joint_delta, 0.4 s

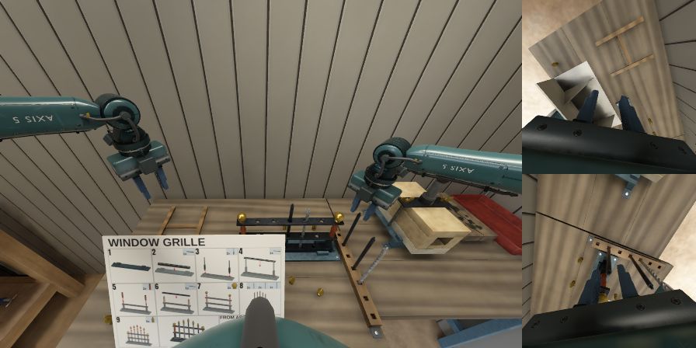R joints 99 57 -110 98 -86 78 95, 469 -307 205, 0 1 -100, -82 -57 0, 30. L joints 123 51 -125 98 -71 80 91, 471 286 300, 0 0 -100, 78 -63 0, 38. Torso joints 497. Base. Camera 116 0 619, 80 0 -60, 0 -100 0

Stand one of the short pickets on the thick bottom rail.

R477496494495485476503500 B500500500
